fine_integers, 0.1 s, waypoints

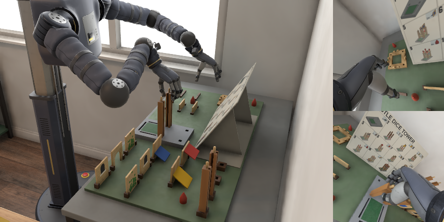R 462 -69 182, 1 0 -100, 98 -18 1, 34, tips 15 22 124, 21 71 125, 4 71 125, -13 72 122, -28 74 109. L 600 239 134, 0 -1 -100, -97 -26 0, 88, tips 15 5 125, 21 -97 127, 4 -99 125, -12 -100 122, -28 -100 105. Base. Camera 648 -1292 784, -14 87 -48, 99 17 2
46198,-6882,18159,24061,20082,65,3401,1488,2201,12415,2082,7110,12515,440,7095,12502,-1252,7196,12202,-2795,7392,10924,60021,23940,13427,24899,-19054,37,8831,1513,527,12476,2066,-9693,12681,409,-9916,12522,-1239,-10006,12155,-2819,-9955,10487,0,0,0

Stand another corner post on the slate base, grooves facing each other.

46190,-6869,22628,24157,20003,-26,3390,1504,2193,12417,2078,7118,12513,440,7174,12502,-1249,7248,12199,-2789,7412,10924,60037,23958,13443,24897,-19055,38,8852,1529,552,12471,2084,-10140,12496,407,-9981,12524,-1249,-10076,12161,-2817,-10011,10455,0,0,4
